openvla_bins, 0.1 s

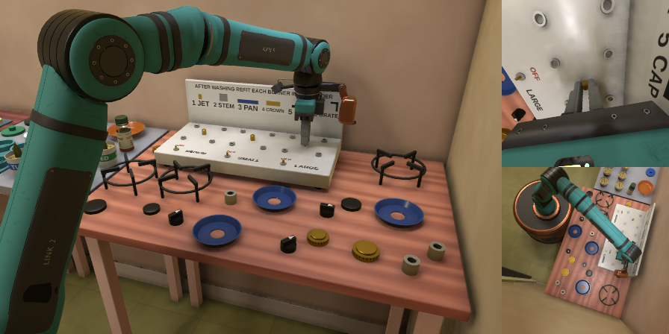R 148 -77 1069, 2 88 48, 25 -47 85, 12. Camera 522, -2 -88 -48

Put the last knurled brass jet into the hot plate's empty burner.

128 129 128 129 151 141 0
